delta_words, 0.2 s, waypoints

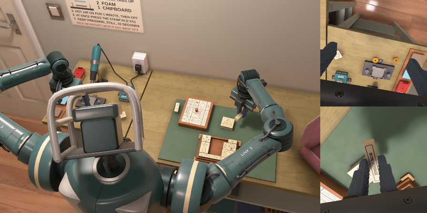R 278 1101 872, 0 100 0, 68 0 -73, 16. L -392 945 831, 0 100 0, -96 0 27, 110. Base. Camera 1183, -5 77 64, 100 6 0

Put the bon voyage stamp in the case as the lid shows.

R left 19 down 1 near 19 ccw 23 close 5 L right 0 B500500500
